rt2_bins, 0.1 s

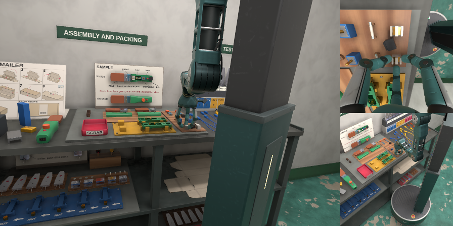R 285 -204 42, 0 0 -100, -56 83 0, 25, tips 0 -21 153, 19 11 153, -16 9 154. Base. Camera -313 537 357, 67 -70 -27, -70 -71 8

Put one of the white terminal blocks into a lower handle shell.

0 128 128 128 128 128 128 246 128 129 128 127 127 128 128 128 128 128 128 128
